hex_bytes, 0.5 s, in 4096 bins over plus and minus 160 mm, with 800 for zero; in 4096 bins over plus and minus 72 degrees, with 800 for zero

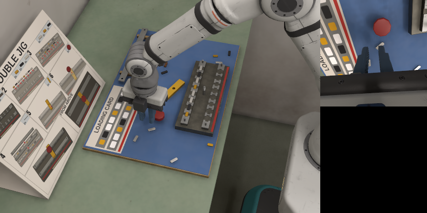R -65 932 724, 0 100 0, 93 0 -36, 18. Camera 991, -2 77 63, 100 3 0

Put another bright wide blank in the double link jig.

5E575085480180A826D69
